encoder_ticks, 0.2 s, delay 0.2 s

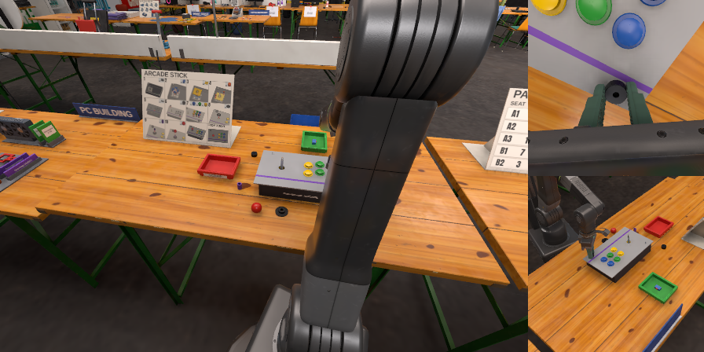R joints -16 22 98 0 61 -34, 465 48 76, 0 0 -100, 76 -65 0, 25. Torso joints 380. Base. Camera -94 38 569, 67 33 -67, 45 -90 0
1867,2294,3158,2049,2740,1663,25,380,0,0,2048

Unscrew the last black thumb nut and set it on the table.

1867,2294,3158,2049,2740,1115,15,380,0,0,2048
